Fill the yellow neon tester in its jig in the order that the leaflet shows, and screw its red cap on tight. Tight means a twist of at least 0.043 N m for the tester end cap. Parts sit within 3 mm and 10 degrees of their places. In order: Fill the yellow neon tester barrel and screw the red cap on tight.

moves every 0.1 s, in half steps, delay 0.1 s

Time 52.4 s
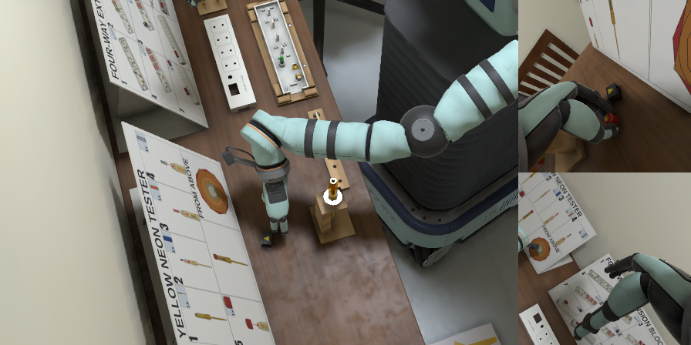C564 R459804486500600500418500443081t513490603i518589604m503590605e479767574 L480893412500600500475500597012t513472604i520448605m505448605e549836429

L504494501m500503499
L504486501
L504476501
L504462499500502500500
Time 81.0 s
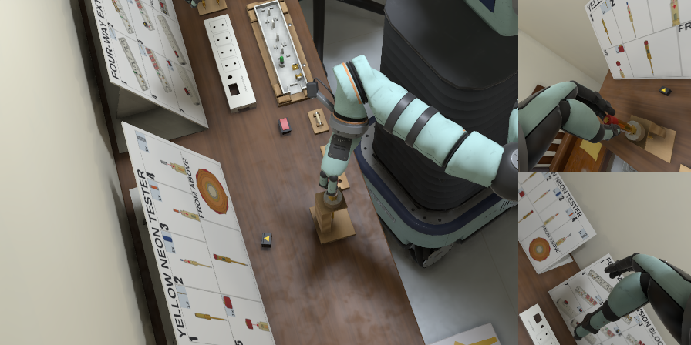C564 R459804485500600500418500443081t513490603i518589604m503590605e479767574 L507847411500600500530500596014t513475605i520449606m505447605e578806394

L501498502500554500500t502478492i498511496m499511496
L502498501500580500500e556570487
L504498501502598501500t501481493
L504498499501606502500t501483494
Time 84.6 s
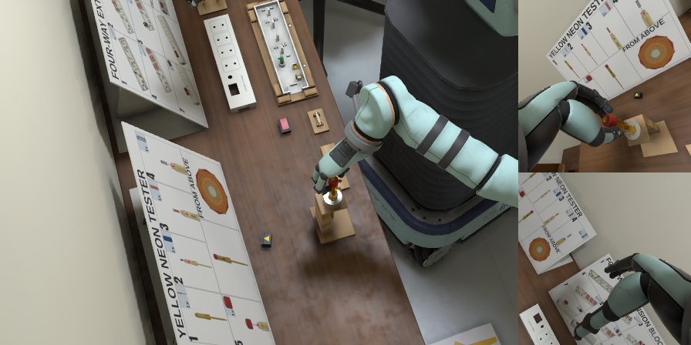C564 R459804485500600500418500443081t513490603i518589604m503590605e479767574 L508847412500600501572499569022t513478604i520443605m505443606e589816391

L502494501498450499500
L504496501498486499500
hold
hold
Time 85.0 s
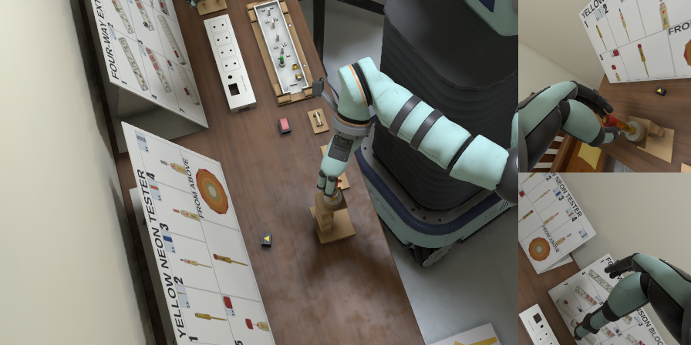C564 R458805486500600500418500443081t513490603i518589604m503590605e479767574 L507847412499600500537500593022t513478604i520443605m505443606e580808393

Lt500497500i500503500m500505499
Lt500496500i500504500m500506499
L501496502500502500500
L501496502500506500500t500497500i500504500m500503500e502516501
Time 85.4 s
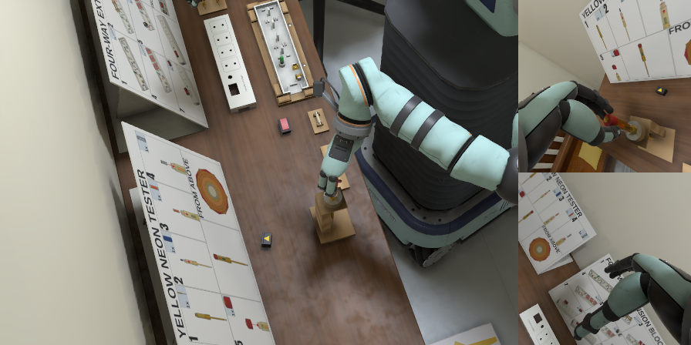C564 R459804485500600500418500443081t513490603i518589604m503590605e479767574 L507847411500600500537500593017t513476604i520445605m505447605e580808393

L502496501500522500500t500501500i500500501m500499500
L502498501500544500500t500495499i500501500m500503499
L504500501500574500500t500492498i500502499m500504498
L504498501500598500500t501490497i499504498m500505498
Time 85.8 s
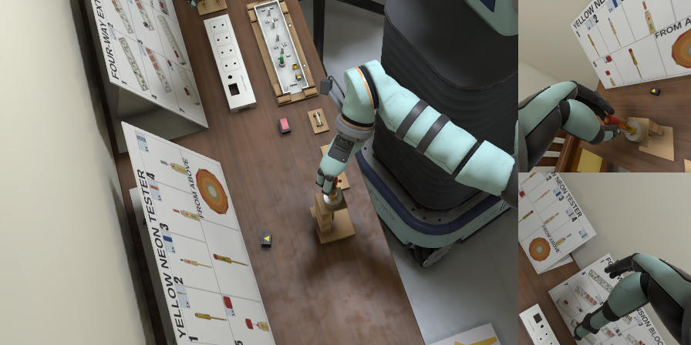C564 R459804486500600500418500443081t513490603i518589604m503590605e479767574 L507847412500600500553500585015t513475604i520447606m505448605e583813392

L504498501500608500500t500489496i499505498m499506497
L502498501502608501500t500488496i499505498m499507497
L500496500501608502500t500486495i499506498m499508497e529538502
L500496500501608502500t500485494i499507497m500509496
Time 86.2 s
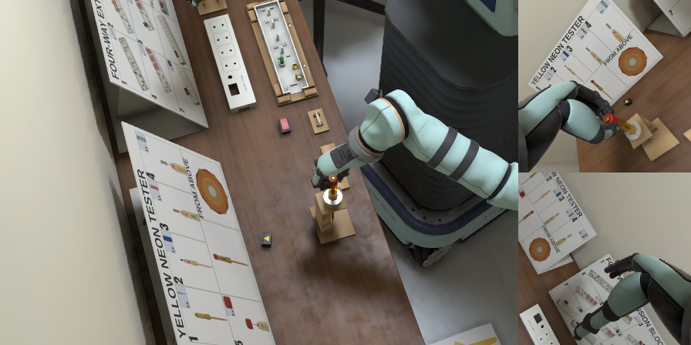C564 R459804485500600500418500443081t513490603i518589604m503590605e479767574 L508847412501600500597499523011t514472603i519448605m505449604e596822390

L501498502502610501500t500484494
L501496502500610500500t500483494i499509497m500509496e457514513
L499496502500608500500
L499496502500610500500
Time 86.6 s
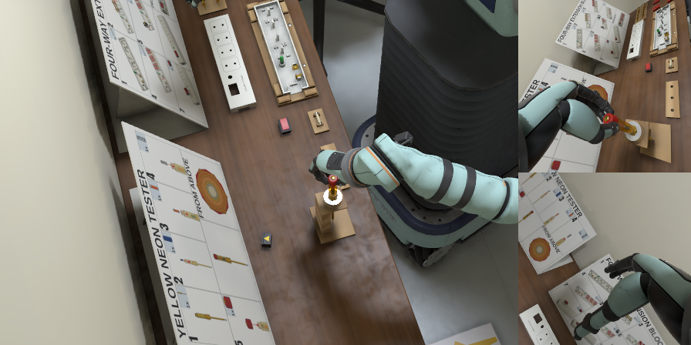C564 R459804485500600500418500443081t513490603i518589604m503590605e479767574 L508847411500600500583499444010t514472603i519449604m505450604e594828392

L501496504500610500500
L501496504500602500500
L501496502500564500500
L501496502498522499500
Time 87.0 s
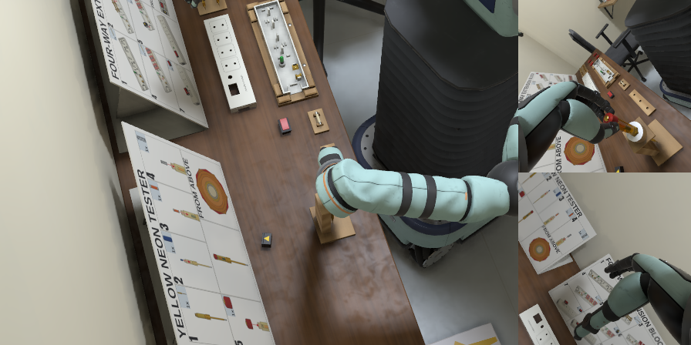C564 R459804485500600500418500443081t513490603i518589604m503590605e479767574 L507847411499600501517501401009t514471603i520449604m505450604e578823396

hold
L504496501
hold
hold
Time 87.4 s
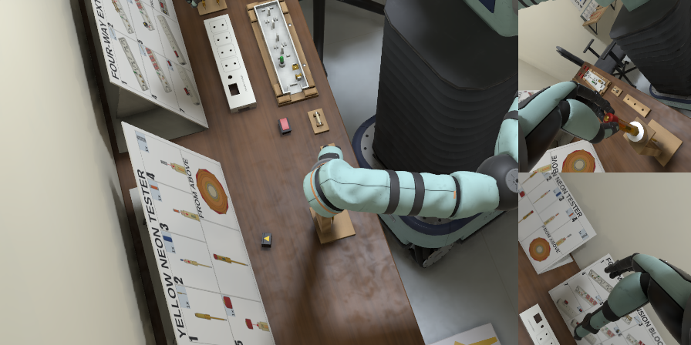C564 R459804485500600500418500443081t513490603i518589604m503590605e479767574 L507847412500600500507500400009t514471603i520449604m505450604e576821397

L501496502500498500500t499487495i499507498m500507497
L502496501500494500500t499495498i500503499m500503499
L504498501500484500500t500501500i500499500m500499500
L504498501500470500500t500501500m500499500
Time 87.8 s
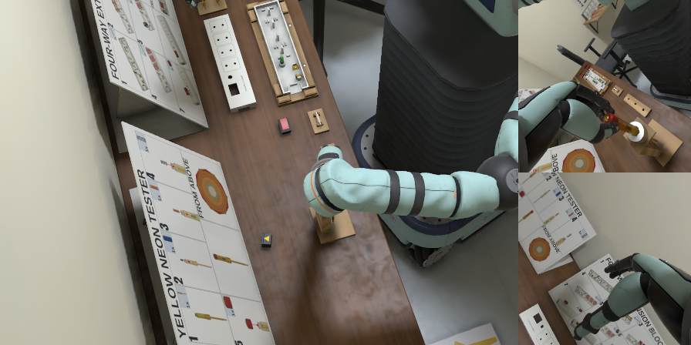C564 R459804485500600500418500443081t513490603i518589604m503590605e479767574 L507847411500600500510500400010t514472603i520448605m505450605e576822396

L504496501500438500500t500501500i500498500m500498500
L502496501500410500500t500502500i500498500m500498500e561530484
L502498501500398500500i500497500
L502498501500396500500i500498500
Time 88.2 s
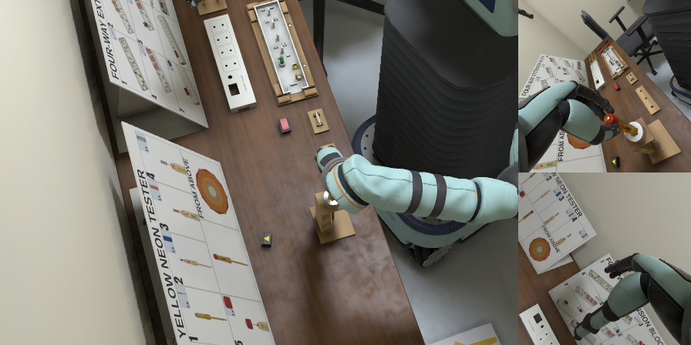C564 R459804485500600500418500443081t513490603i518589604m503590605e479767574 L507847411500600500551500414015t514474604i520446605m505447605e586826393

L501496502499396502500t500502500m500497500e553502488
L501496502499396502500t499503500
L501498502501396502500t499503501i500499501
L501498502499398502500m501499500e495478496
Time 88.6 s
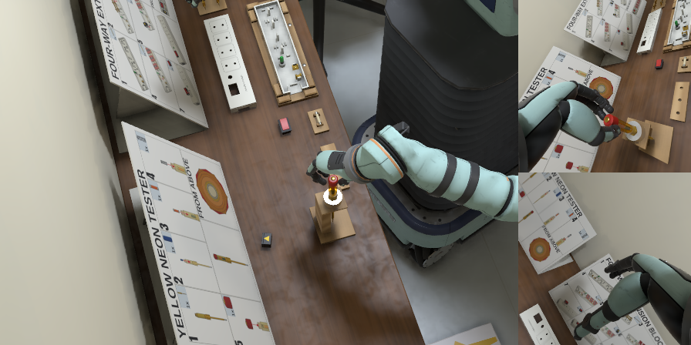C564 R459804485500600500418500443081t513490603i518589604m503590605e479767574 L507847411501600500597499476019t513476604i520444605m505444605e597825390

L501496502500396500500
L501496502500396500500
L501496502499396502500
L501494502498404501500
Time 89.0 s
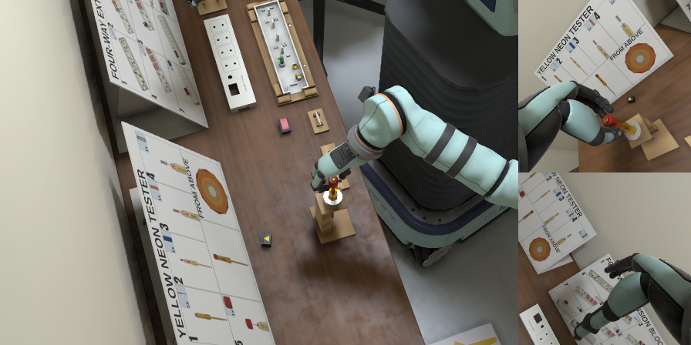C564 R459804485500600500418500443081t513490603i518589604m503590605e479767574 L508848411501600501585499552022t513479605i520443606m506443605e593819390

L500494500498440499500
L499496502499478498500
L504496501
hold
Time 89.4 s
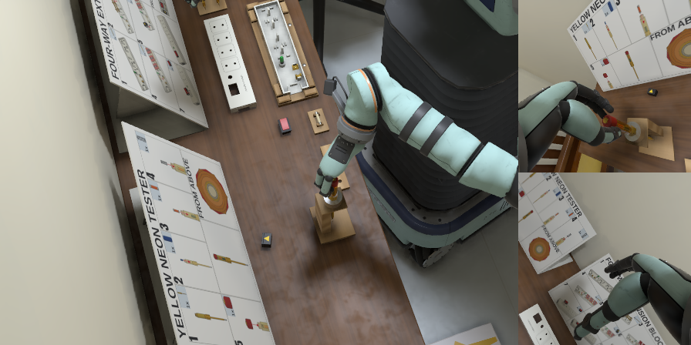C564 R458805486500600500418500443081t513490603i518589604m503590605e479767574 L507847412500600500553500585022t513479605i520443606m506443605e584812392

Lt500496500i500504500m500502500
Lt500494500i500506500m500505500
L501498502500502500500i500506500
Lt500496500m500505500
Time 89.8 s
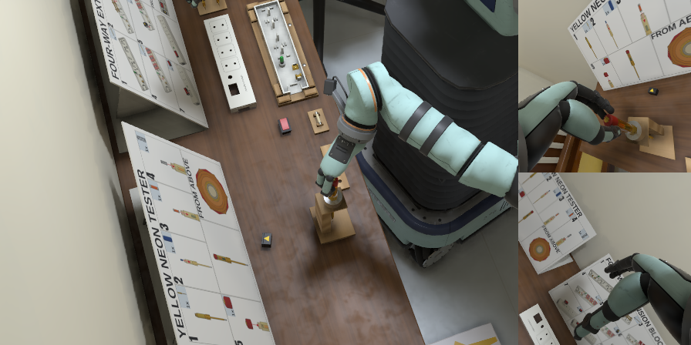C564 R459804485500600500418500443081t513490603i518589604m503590605e479767574 L507847411500600500553500585017t513476605i520446606m506445605e583812392

L502498501500510500500t500495498i499504498m500502499
L502498501500544500500t501486495i498507497m499505497
L502498501500580500500t502481493i498508497m499507497
L504498501499594502500i499508497m499508496e560550492
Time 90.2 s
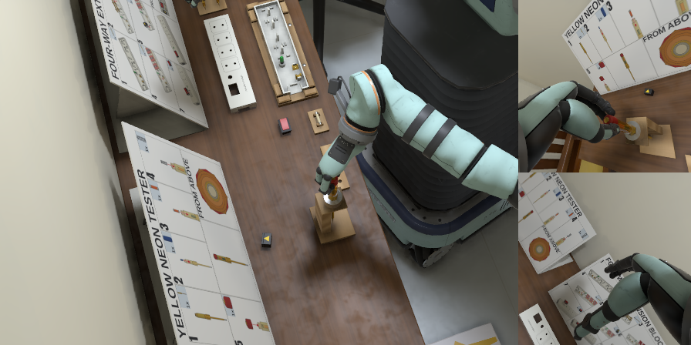C564 R458804486500600500418500443081t513490603i518589604m503590605e479767574 L507847412500600500565499576011t513473604i520450605m505448605e586814391

L504496501499594502500t501482493i499509497m500509496
L502496501500594500500t500482493i498510497m500510496
L500496500502592501500e518530501
L500496500501590502500
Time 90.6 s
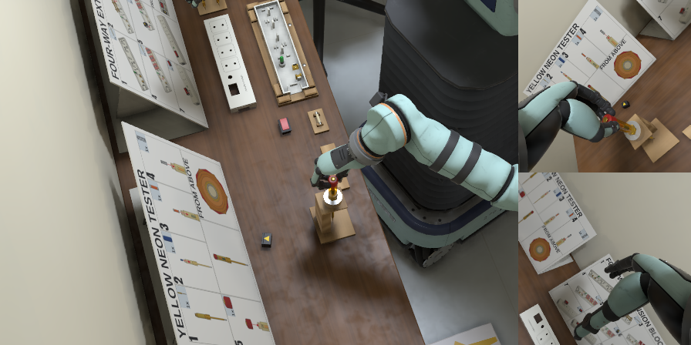C564 R459804485500600500418500443081t513490603i518589604m503590605e479767574 L508847412501600500599499516008t515471604i520451605m505448604e597822390

L501496502501592502500
L501496502500592500500t496484494i499508497m500506497
L499496502500592500500t494486495m501505498e448508514
L499498502500592500500t492489496i500505498
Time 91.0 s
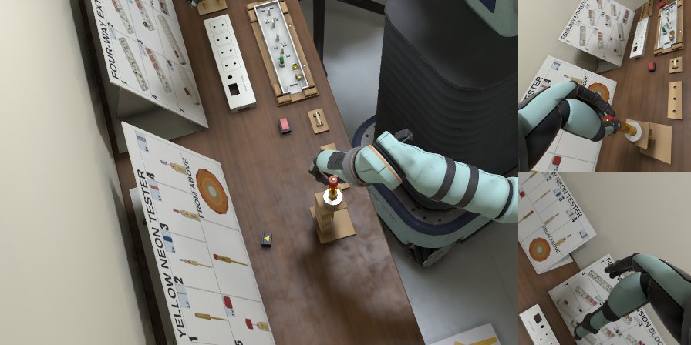C564 R459804485500600500418500443081t513490603i518589604m503590605e479767574 L508847411500600500586500449006t518470604i519452605m504450604e595826391

L501496502500592500500t492492497i500503499m501507497
L499496502500592500500t493495498
L498496501498584499500t498495498i500501500m499503499
L498496501498554499500t498497499i500500501
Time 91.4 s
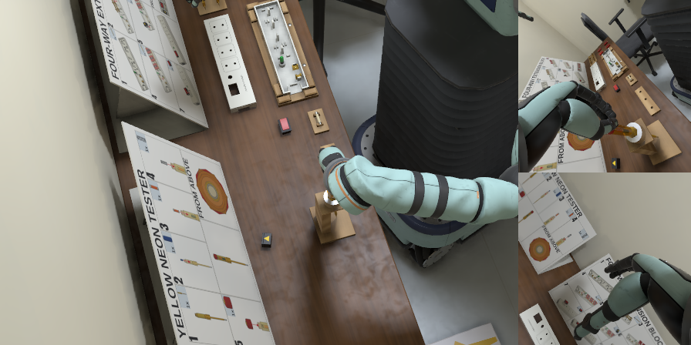C564 R459804485500600500418500443081t513490603i518589604m503590605e479767574 L508847412499600501534501406000t516466603i519456603m506451604e582824394

Lt497499500i500500501m500500501
Lt496501500i500499500
Lt495502501m500500501
L500498500
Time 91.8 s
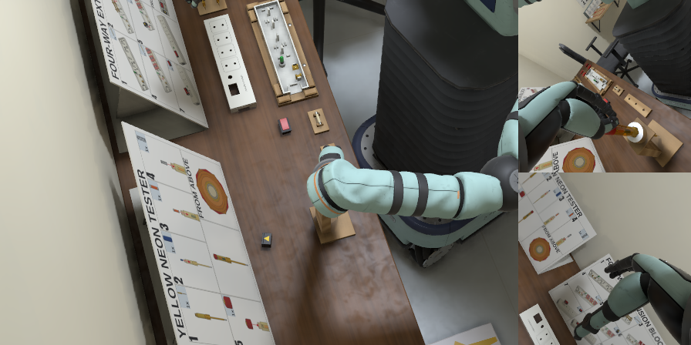C564 R459804485500600500418500443081t513490603i518589604m503590605e479767574 L508847412499600501511501401000t518465603i520455605m505452604e577821396

Lt495504501i500497501m500498500
Lt495510501i500492501m500494500
Lt495514502i500489501m500491501
Lt494515502i500491500m500492501
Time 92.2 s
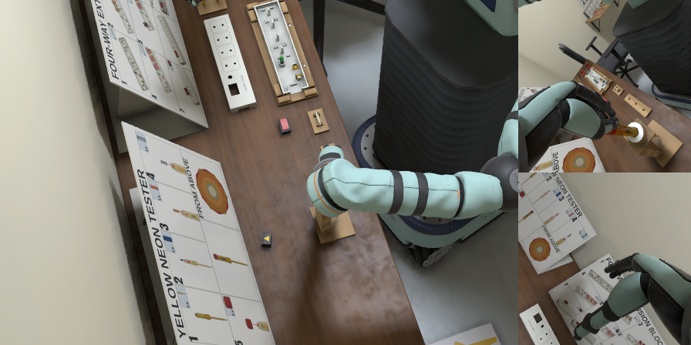C564 R459804486500600500418500443081t513490603i518589604m503590605e479767574 L508847412499600501511501401005t518467603i520449605m505448605e577821396

Lt493515502
Lt494510500
Lt498503500i500499500
Lt501498500
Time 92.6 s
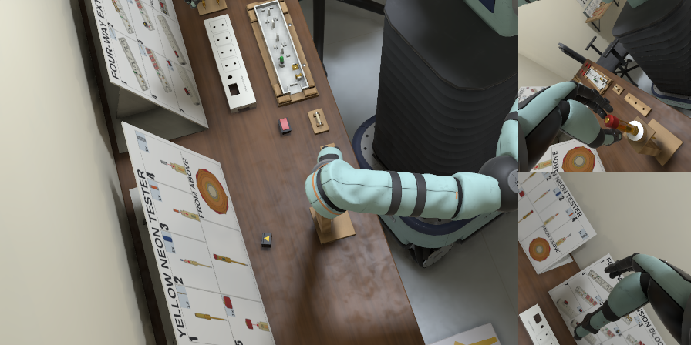C564 R458805485500600500418500443081t513490603i518589604m503590605e479767574 L507847411500600500511500401028t511483605i520442605m505442606e577821396

hold
hold
hold
L502496499500486500500
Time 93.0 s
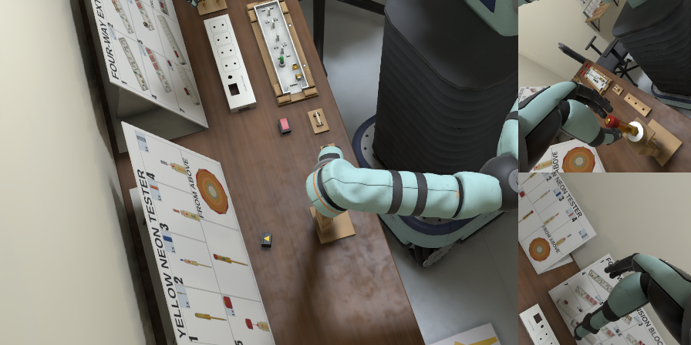C564 R459804485500600500418500443081t513490603i518589604m503590605e479767574 L507847411500600500511500401025t512480605i520442605m505442606e577821396

L503496497500470500500
L504496499500444500500
L504496501500420500500e556526485
L504498501500410500500
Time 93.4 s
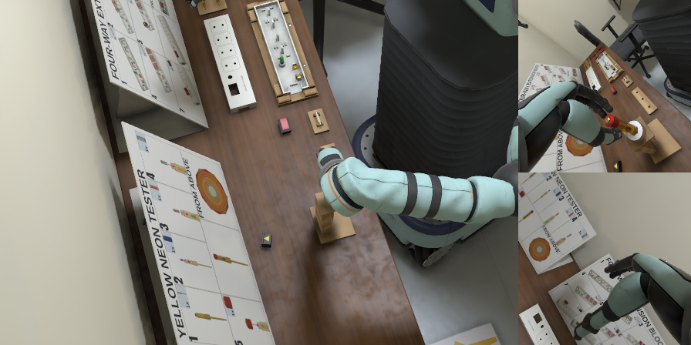C564 R459804485500600500418500443081t513490603i518589604m503590605e479767574 L507847411500600500542500409025t512480605i520442605m505442606e582823394

L502498501502414501500
L502496501501446502500
hold
L499498502
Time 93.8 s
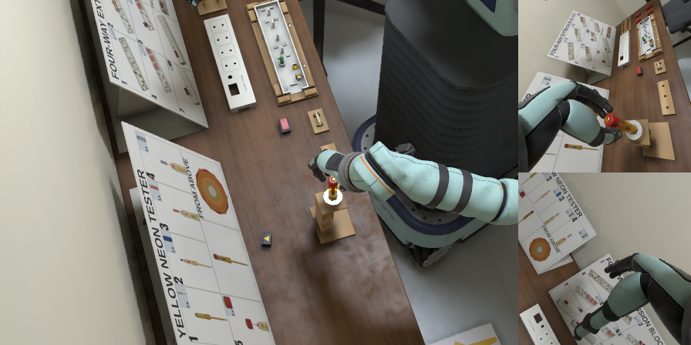C564 R459804485500600500418500443081t513490603i518589604m503590605e479767574 L508847411500600500580500440025t512480605i520442605m505442606e594826391

L499498502500500500500
hold
hold
Lt500497500i500502500m500504500
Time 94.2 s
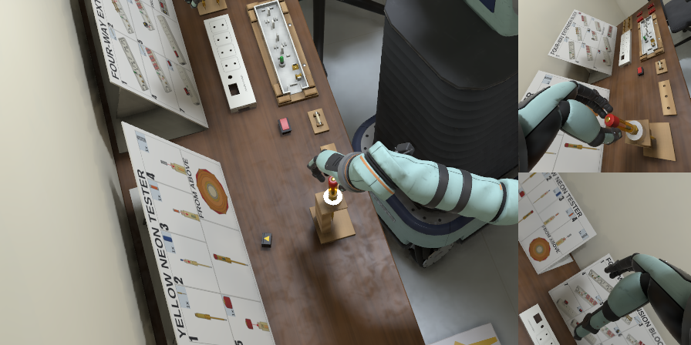C564 R459804485500600500418500443081t513490603i518589604m503590605e479767574 L507847411500600500580500440025t512480605i520442605m505442606e594826391

L501498502500502500500t500494500i500504500m500506500
Li500504500
L502498501500506500500t500495500i500504500m500505500
L502496501500518500500t500496500i500504500
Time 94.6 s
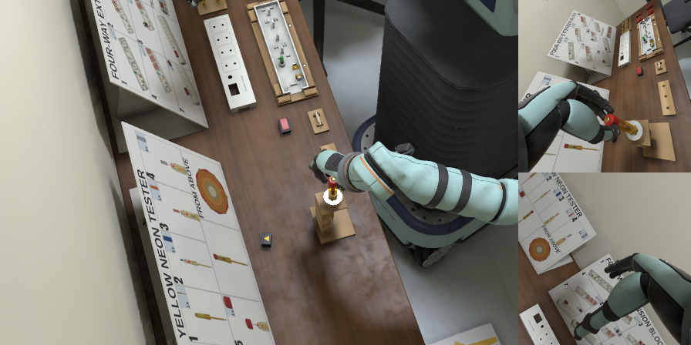C564 R459804485500600500418500443081t513490603i518589604m503590605e479767574 L507847411500600500579500439016t513475605i520446605m505447606e594826391

L501496502500534500500t500496499i500501500m500503499
L501496502500556500500t501488496i499504499m500506497
L502498501500576500500t502481492i499508497m499509495
L501498502500584500500t501483493
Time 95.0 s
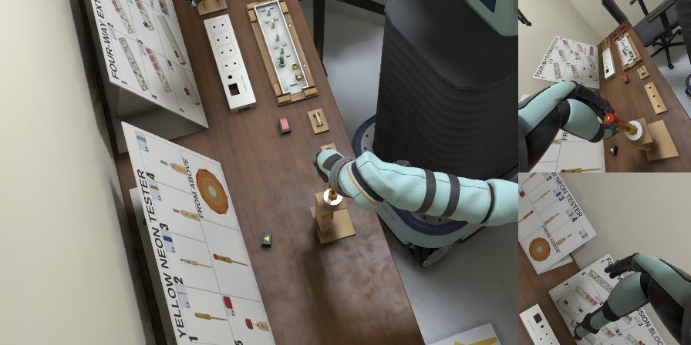C564 R459804485500600500418500443081t513490603i518589604m503590605e479767574 L508847411500600500555500416011t513472604i520447605m505449605e589825392

L501496502498580499500i499509497
L501494502498552499500t499484493i498510496
Lt497484494i498511496m501507497
Lt495484494
